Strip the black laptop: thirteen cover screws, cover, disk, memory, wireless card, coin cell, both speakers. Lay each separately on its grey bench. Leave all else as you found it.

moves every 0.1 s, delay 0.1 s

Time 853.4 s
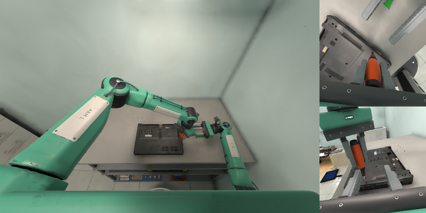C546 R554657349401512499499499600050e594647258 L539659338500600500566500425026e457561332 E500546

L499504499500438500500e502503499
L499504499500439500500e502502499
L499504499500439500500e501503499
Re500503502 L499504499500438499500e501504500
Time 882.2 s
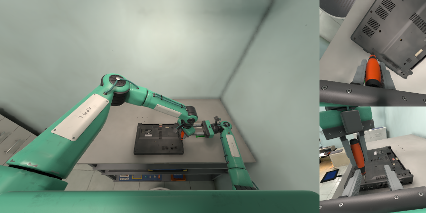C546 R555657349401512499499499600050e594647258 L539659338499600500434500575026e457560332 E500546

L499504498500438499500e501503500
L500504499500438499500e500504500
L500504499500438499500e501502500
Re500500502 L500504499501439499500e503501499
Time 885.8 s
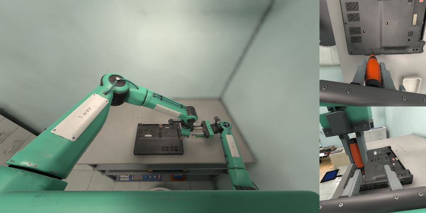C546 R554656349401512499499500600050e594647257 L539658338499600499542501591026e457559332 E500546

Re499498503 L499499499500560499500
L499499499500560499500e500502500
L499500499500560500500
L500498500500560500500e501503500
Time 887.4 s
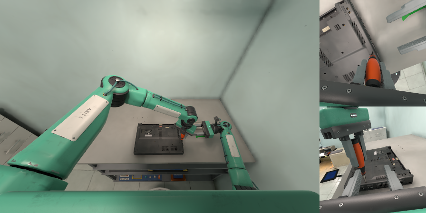C546 R554656349401512499499499600050e594647258 L539658338500600500592500461026e456560332 E500546

L499504499500438500500e502502499
L498504499500438500500e502502499
Re500502502 L498504498500439500500e501504500
L498504498500438500500e501504500
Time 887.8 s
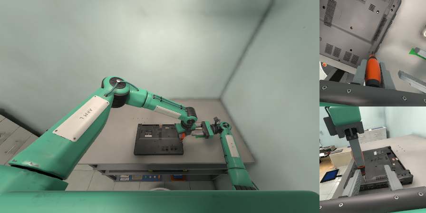C546 R554658349401512499499499600050e594647258 L539659338500600500588500547026e457561332 E500546

L499504498500438500500e501504500
Re500499502 L499504498500438500500e502503499
L499504498500439500500e502501499
L499504498500439499500e501502499
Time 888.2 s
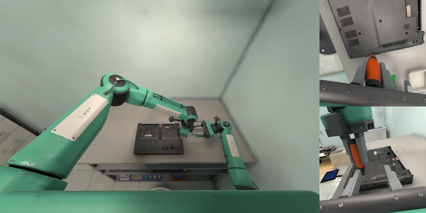C546 R555657349401512499499499600050e594647258 L539659338499600500518500598026e457560332 E500546

Re500502502 L499504498500439499500e501503500
L499504499500439499500e501503500
L499504499499438499500e502502500
L499504499500439499500e502503500
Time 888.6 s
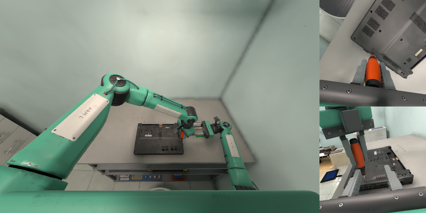C546 R554657349401512499499499600050e594647258 L539659338500600500434500575026e457558332 E500546

Re500500502 L499504498500439500500e502502499
L500504498500438500500e504501499
L500504499500438499500e504500499
Re499501502 L499504499501438499500e502502500
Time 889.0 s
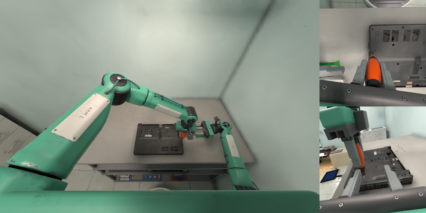C546 R554658349401512499499499600050e594647258 L539660338499600500400499496026e459558332 E500546

L499505499500438499500e502504500
L499505499500438500500e503502499
Re501499502 L499505499500441500500e503501499
L498505499501453500500e503500500
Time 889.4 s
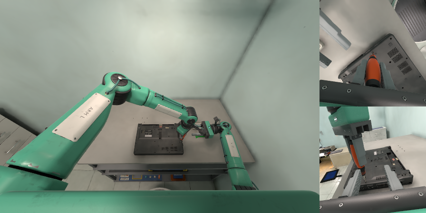C546 R555658349401512499499499600050e594647258 L539660338500600499440499420026e459557332 E500546

Re500504501 L498505499501467500500
L498505499500474500500
L499505499500475500500e505500499
L499504498500477500500e524474493
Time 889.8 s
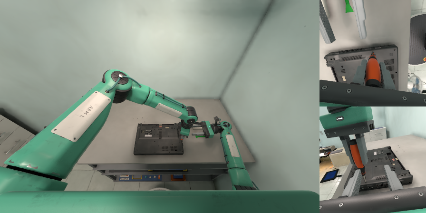C546 R554657349401512499499499600050e594647258 L539659338500600500479500402026e460554332 E500546

L499502498500485500500e524469492
L499500499
hold
L498499499
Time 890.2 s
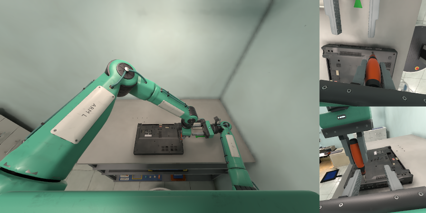C546 R554657349401512499499500600050e594647257 L539658338499600499491499400026e466545329 E500546

L498496499
L499491498
L500489498
L499490499
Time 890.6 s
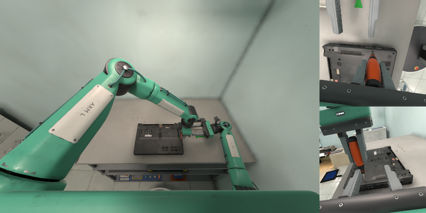C546 R554657349401512499499500600050e594647257 L539656338500600500492500400026e466543329 E500546

L499491499
L499492499
L499495499
hold
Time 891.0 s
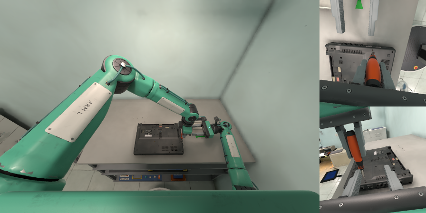C546 R554657349401512499499500600050e594647257 L539653338500600500492500400026e465542329 E500546

L499499499
hold
L499500499
L499505499
L499510499
L499511499
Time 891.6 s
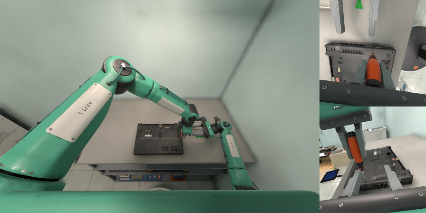C546 R554657349401512499499499600050e594647257 L539656338499600499492499400026e465544329 E500546

L499508499
L499505499
L499503499
hold
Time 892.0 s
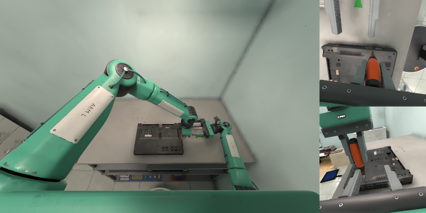C546 R554657349401512499499499600050e594647257 L539659338500600499492499400026e466546329 E500546

L499499499
L499496499
L499491499
L499489499
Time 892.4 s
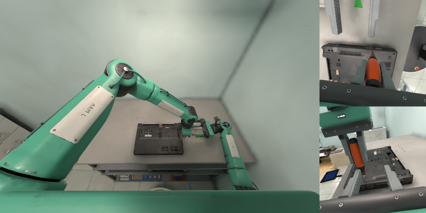C546 R554657349401512499499500600050e594647257 L539657338500600500492500400026e465545329 E500546

L499489499
L499491499
L499492499
hold
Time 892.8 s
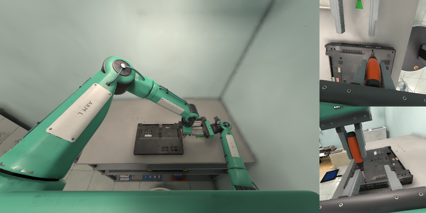C546 R554657349401512499499499600050e594647257 L539654338500600500492500400026e464543329 E500546

hold
hold
L492497505502510500500e491505503
L484495512504521501500e483505505
